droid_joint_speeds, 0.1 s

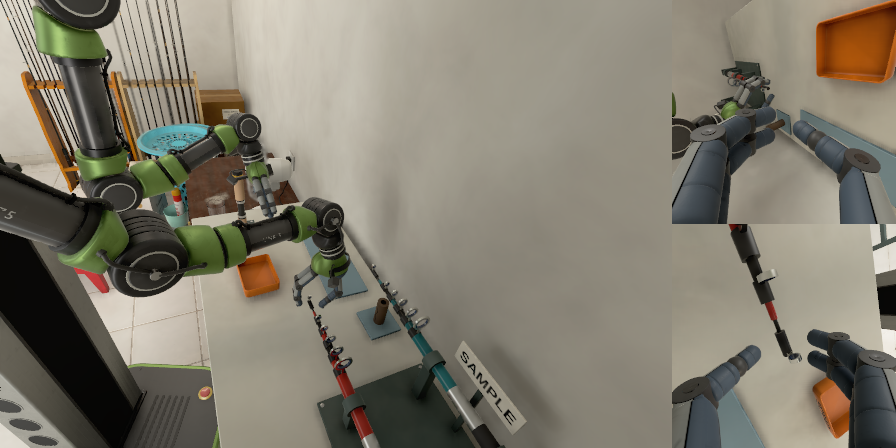R joints -39 31 55 -17 -74 -150, 510 95 90, -33 -21 -92, -92 -12 36, 45, tips 0 -31 145, 12 31 147, -12 30 147. L joints 43 -13 121 17 -103 -110, 377 304 201, 38 -72 -59, -5 62 -79, 16, tips 0 17 145, 12 -16 147, -12 -16 146. Torso joints 707. Base. Camera 512 -446 747, 5 79 -61, 100 0 9

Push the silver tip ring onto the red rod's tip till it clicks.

[0.01, 0.05, 0.00, 0.01, -0.05, -0.02, 0.65, 0.000, 0.000, 0.000, 0.000, 0.000, 0.000, 0.000, 0.000, 0.000, 0.00, 0.00, 0.00, 0.00, 0.00, 0.00, 0.87, 0.000, 0.000, 0.000, 0.000, 0.000, 0.000, 0.000, 0.000, 0.000, 0.000, 0.000, 0.000, 0.00]
